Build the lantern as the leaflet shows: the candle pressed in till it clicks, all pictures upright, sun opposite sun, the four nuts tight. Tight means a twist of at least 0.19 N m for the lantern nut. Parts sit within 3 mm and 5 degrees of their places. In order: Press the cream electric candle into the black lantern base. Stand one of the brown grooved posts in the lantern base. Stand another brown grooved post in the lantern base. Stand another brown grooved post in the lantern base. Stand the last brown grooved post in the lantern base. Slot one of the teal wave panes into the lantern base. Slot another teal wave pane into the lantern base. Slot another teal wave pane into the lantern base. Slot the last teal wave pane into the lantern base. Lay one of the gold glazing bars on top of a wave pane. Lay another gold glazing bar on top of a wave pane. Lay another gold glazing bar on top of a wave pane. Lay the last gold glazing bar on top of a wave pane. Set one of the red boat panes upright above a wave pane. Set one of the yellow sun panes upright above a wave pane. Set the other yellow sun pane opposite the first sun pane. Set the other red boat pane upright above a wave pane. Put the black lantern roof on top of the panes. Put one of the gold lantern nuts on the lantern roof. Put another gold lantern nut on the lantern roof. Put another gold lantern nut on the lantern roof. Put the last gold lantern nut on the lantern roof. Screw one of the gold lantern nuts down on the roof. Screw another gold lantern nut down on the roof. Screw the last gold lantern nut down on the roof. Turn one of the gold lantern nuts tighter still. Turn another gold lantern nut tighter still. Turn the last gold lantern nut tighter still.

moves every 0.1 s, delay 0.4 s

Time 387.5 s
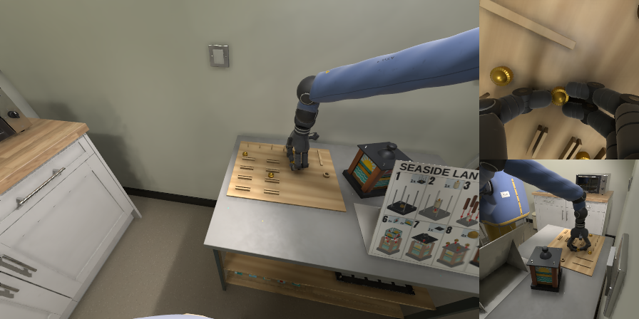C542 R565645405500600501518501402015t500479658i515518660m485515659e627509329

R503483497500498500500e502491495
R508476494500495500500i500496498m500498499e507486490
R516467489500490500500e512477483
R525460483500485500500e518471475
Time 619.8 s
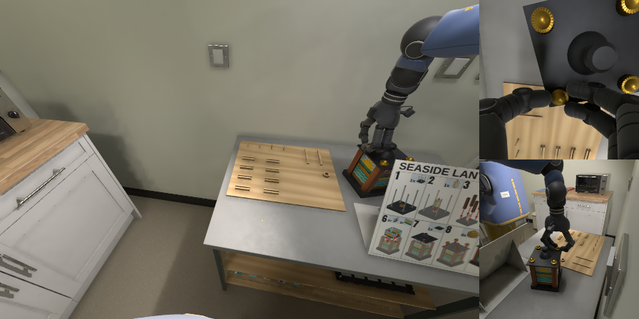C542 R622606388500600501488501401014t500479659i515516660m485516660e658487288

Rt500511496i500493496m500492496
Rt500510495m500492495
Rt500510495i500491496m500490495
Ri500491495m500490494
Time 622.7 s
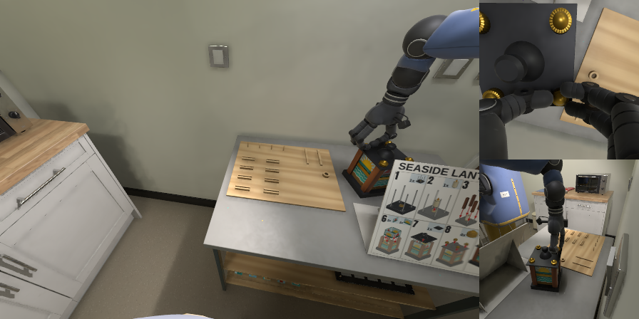C542 R623605387500600501403500476015t500479658i515512658m485520662e663493288

R498499499501449500500i500503501
R499499498500452500500t500501501i500499501
R499499499500470500500
R499498500500489500500
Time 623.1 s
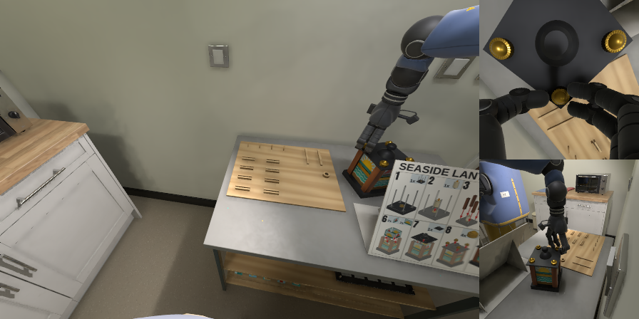C542 R622606388500600501445501416024t500476658i515522659m485522660e659488288

hold
hold
Rt500504500i500496500m500496500
Rt500505500i500495500m500495500
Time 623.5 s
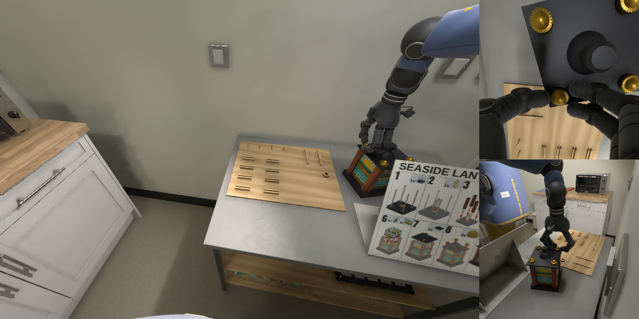C542 R622606388499600501488501401023t500477659i515522660m485522660e657485288

Ri500495500m500495500
Rt500499500i500495500m500495500
Ri500495500m500495500
Ri500495500m500499500
Rt500501499i500499499
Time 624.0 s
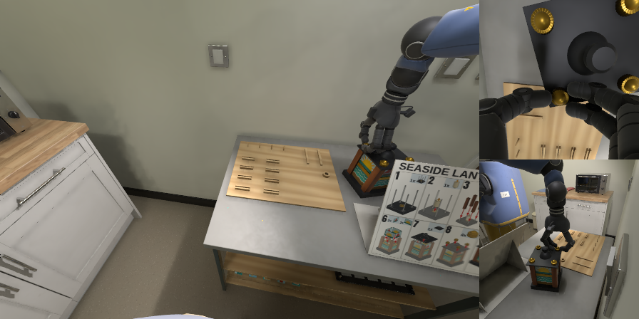C542 R622606388499600501487501401015t500480659i515517660m485518660e657485288

Rt500506497i500497498m500496498
Rt500511495i500493496m500492496
Ri500492496
Rt500508496
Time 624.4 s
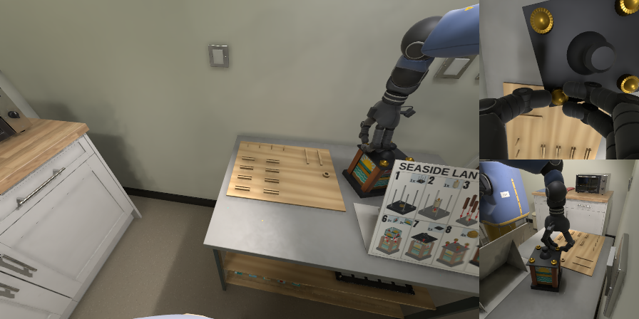C542 R622606388499600501487501401013t500480658i515514660m485516660e657485288

hold
R498499500501502500500i500492495
R498499500501516500500e511518501
R499499499500531500500t500508496m500491495
R499499499500539500500t500509495i500491494m500490494
R498499499500542500500t500511495i500490494m500487493e503508503
R497500499500542500500m500485492
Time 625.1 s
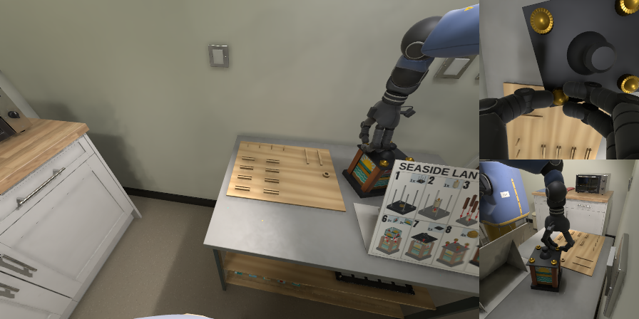C542 R622606388499600501484501401012t500481658i515514661m485516661e659487288

R496500500500542500500i500493496m500484492
R497500501500542500500t500511494i500496498m500484491e504513504
R497500501499542500500i500499500
R497501501499542500500
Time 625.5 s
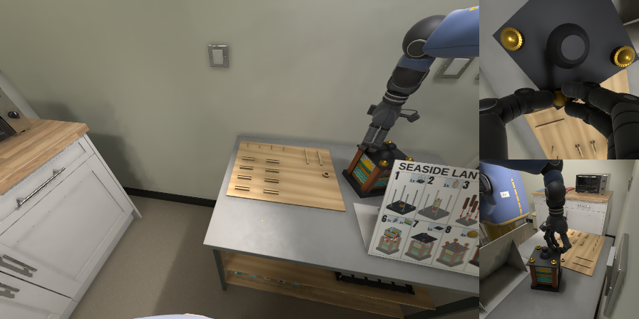C542 R623606387500600502435501424011t500481658i515510659m485519661e662491288

R496501502500539500500t500510495i500502501m500482490e503511504
R496500502500525500500
R497499502500511500500i500507503
hold
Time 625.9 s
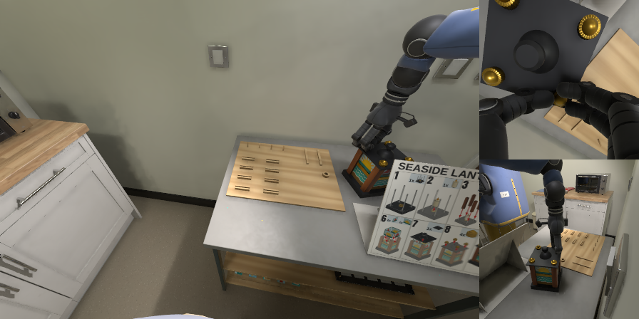C542 R623606387500600501404500474008t500482657i515505656m485520661e664496288

Ri500508505m500480489
Rt500508496i500506504m500485492
R497498502t500503499i500502501m500495498
R497497503t500499500i500501500m500501500
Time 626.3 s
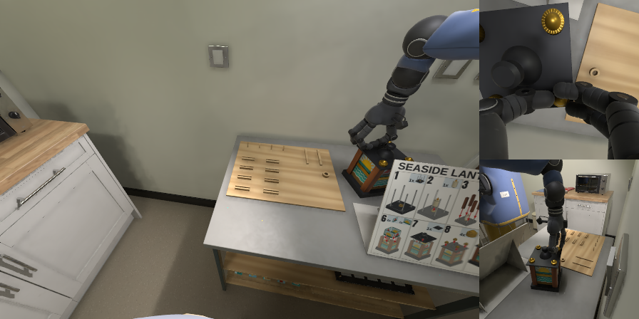C542 R623606387499600502400499503006t500482657i515502655m485520661e665497288

R497496503t500498500i500503500m500502500e496496503
R497494502t500496500i500504500m500504500e494491502
R497492502t500495500i500506500m500505500e493488501
R497489503t500493501i500520503m500507499e493489501
